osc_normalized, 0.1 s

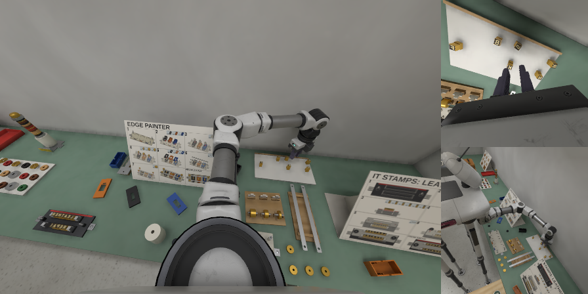R 700 -368 99, -1 0 -100, 45 -89 0, 21. Base. Head 0 49. Camera 248 0 679, 66 0 -75, 0 -100 0

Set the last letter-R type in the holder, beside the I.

[0.029, -0.150, -0.017, -0.010, 0.001, -0.155, 0.62, 0.000, 0.000, 0.000, 0.000, 0.000]
